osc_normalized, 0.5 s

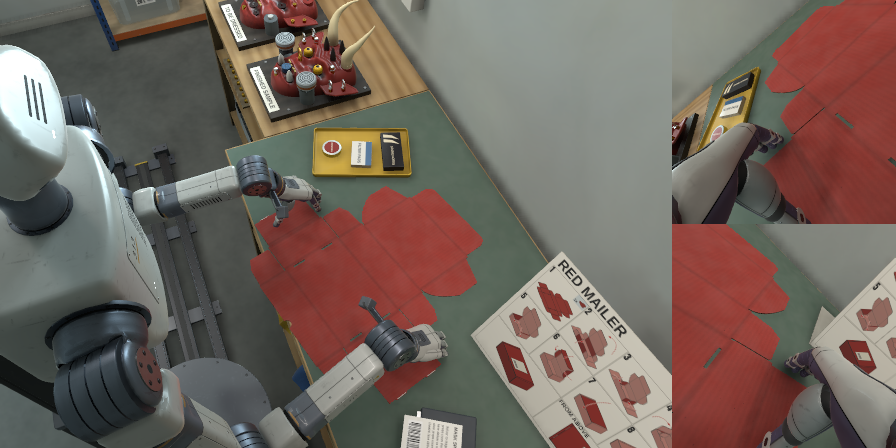R 559 -191 25, -8 -1 -100, 99 14 -9, 96, tips 15 -12 123, 21 106 124, 4 106 125, -13 107 122, -28 104 102. L 449 245 25, -9 -1 -100, -99 -14 9, 96, tips 15 12 123, 21 -106 124, 4 -106 125, -13 -107 122, -28 -104 102. Camera 254 -497 1181, 20 50 -84, 93 -37 0

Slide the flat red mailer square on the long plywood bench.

[-0.002, 0.004, -0.027, 0.000, 0.000, 0.000, -1.00, 0.000, 0.000, 0.000, 0.000, 0.000, 0.000, 0.000, 0.000, 0.000, 0.000, 0.000, 0.000, 0.000, 0.000, 0.000, -0.001, -0.002, -0.021, 0.000, 0.000, 0.000, -1.00, 0.000, 0.000, 0.000, 0.000, 0.000, 0.000, 0.000, 0.000, 0.000, 0.000, 0.000, 0.000, 0.000, 0.000, 0.000]
